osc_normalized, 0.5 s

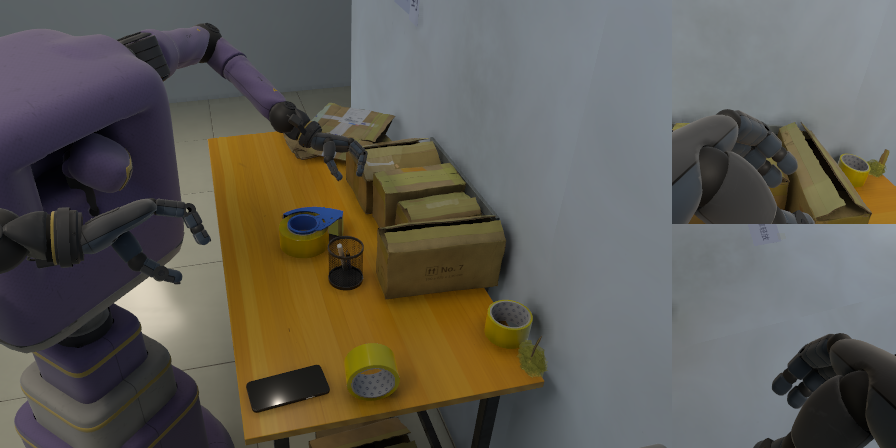R 550 -143 489, 71 33 -62, 11 82 56, 39, tips 17 13 106, 26 68 106, 7 68 106. L 394 495 241, 65 -46 -61, -64 -76 -11, 33, tips 17 -16 106, 26 -64 107, 7 -64 107. Camera 1017 -539 940, -44 69 -57, 85 53 -1

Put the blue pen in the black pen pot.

done
